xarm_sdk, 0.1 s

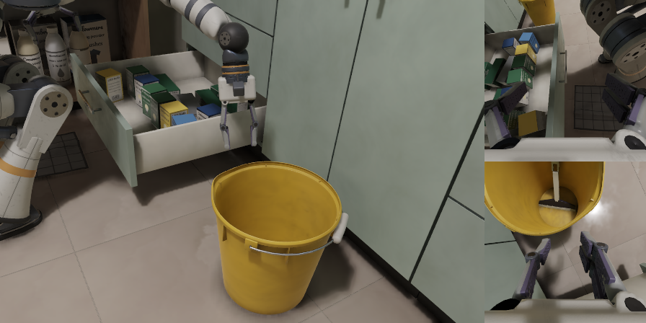R 429 -507 314, -14 -31 -94, -75 66 -11, 50. L 339 186 398, -9 -76 -65, -96 24 -14, 120. Camera -205 -1077 818, 62 55 -55, 69 -72 7
right.set_servo_cartesian([428.9, -507.0, 313.8, -173.6, -18.9, -133.4])
right.set_gripper_position(357)
left.set_servo_cartesian([338.7, 186.4, 397.9, -167.4, -48.4, -113.6])
left.set_gripper_position(850)

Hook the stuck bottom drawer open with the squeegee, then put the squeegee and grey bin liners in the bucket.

right.set_servo_cartesian([455.8, -452.1, 310.7, -175.7, -14.0, -130.3])
right.set_gripper_position(456)
